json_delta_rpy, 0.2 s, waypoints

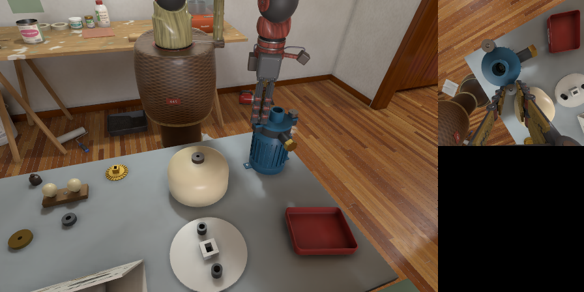R 556 290 204, -1 0 -100, 99 -14 -1, 25. Base. Camera 1147 142 583, -76 5 -64, 4 100 3

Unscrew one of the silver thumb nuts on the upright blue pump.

{"arm": {"position": {"x": 1.1, "y": 0.0, "z": 0.8}, "rotation": {"roll": 0.5, "pitch": -0.4, "yaw": 31.5}, "grip": 0.17}, "base": {"forward": -0.1, "left": -0.1, "turn_left": 0.0}}
